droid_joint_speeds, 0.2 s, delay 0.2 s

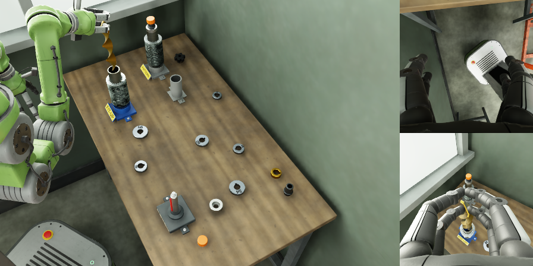R joints -21 -4 70 91 124 121 -125, 585 -67 1196, 86 7 -50, 8 -100 0, 0, tips 19 -8 147, 18 5 146, -18 8 147, -18 -10 147. L joints -1 -56 85 89 72 -146 115, 362 141 899, 8 -21 -97, -64 -76 11, 126, tips 18 74 147, 18 -74 147, -18 -74 147, -18 74 147. Torso joints 672. Camera -156 -838 1934, 54 31 -79, 50 -87 0

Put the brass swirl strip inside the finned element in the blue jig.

[0.01, -0.07, -0.09, 0.09, 0.06, -0.10, 0.07, 1.00, 0.000, 0.000, 0.000, 0.000, 0.000, 0.000, 0.000, 0.000, 0.000, 0.000, 0.000, 0.000, 0.00, 0.00, 0.00, 0.00, 0.00, 0.00, 0.00, 0.00, 0.000, 0.000, 0.000, 0.000, 0.000, 0.000, 0.000, 0.000, 0.000, 0.000, 0.000, 0.000, 0.000]
